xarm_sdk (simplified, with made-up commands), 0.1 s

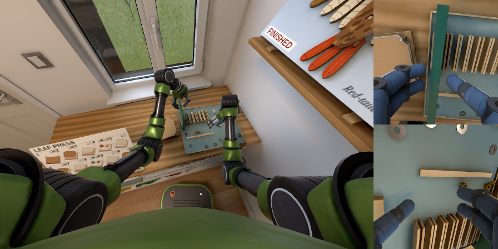R 534 -177 882, -12 42 -90, -39 81 43, 53, tips 0 -36 146, 12 35 147, -12 35 147. L 615 42 985, 0 0 -100, 21 -98 0, 26, tips 0 22 145, 12 -21 147, -12 -21 147. Base. Head 1 59. Camera 103 0 1597, 52 1 -85, 1 -100 0
right.set_servo_cartesian([533.6, -176.9, 881.7, 154.4, 3.7, -155.9])
right.set_gripper_position(359)
right.move_thumb(0.0, -35.8, 145.6)
right.move_index(11.5, 34.7, 146.8)
right.move_middle(-11.5, 34.5, 146.7)
left.set_servo_cartesian([615.1, 41.6, 984.7, -179.7, 0.0, 12.2])
left.set_gripper_position(174)
left.move_thumb(0.0, 22.0, 145.2)
left.move_index(11.5, -20.8, 146.8)
left.move_middle(-11.5, -21.0, 146.9)
base.move(0.0, 0.0, 0.0)
head.move(0.5, 58.6)

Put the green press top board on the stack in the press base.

right.set_servo_cartesian([533.7, -177.0, 881.7, 154.4, 3.7, -155.9])
right.move_thumb(0.0, -35.3, 145.6)
right.move_index(11.5, 35.2, 146.9)
right.move_middle(-11.5, 34.8, 146.7)
left.set_servo_cartesian([615.2, 41.2, 970.9, -179.8, 0.0, 12.2])
left.move_thumb(0.0, 22.5, 145.2)
left.move_index(11.5, -20.6, 146.8)
left.move_middle(-11.5, -20.9, 147.0)
